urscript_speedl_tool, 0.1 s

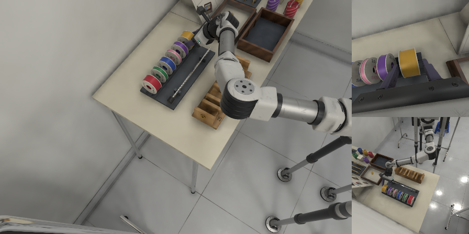R 25 824 780, -57 72 38, 55 0 83, 61. Camera 894, -4 90 44, 100 5 0

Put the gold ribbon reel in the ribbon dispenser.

speedl(in_tool([0.000, 0.000, 0.000, 0.00, 0.00, 0.00]), a=5)
rq_move(206)
